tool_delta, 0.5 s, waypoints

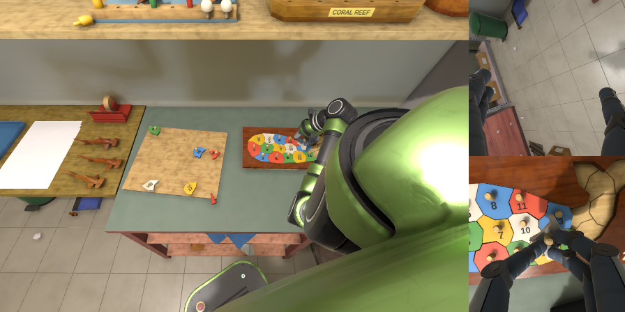R 300 716 560, 8 97 23, 100 -7 -6, 2, tips 0 -8 145, 12 15 147, -12 7 146. L -530 817 -216, -43 80 43, 68 60 -42, 126, tips 0 75 145, 12 -74 147, -12 -74 147. Base. Head -32 56. Camera 819, 0 83 56, 100 0 0

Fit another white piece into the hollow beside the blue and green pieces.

R525569550497472551498t500503499i500496499m500500500 L501500500 B500500500
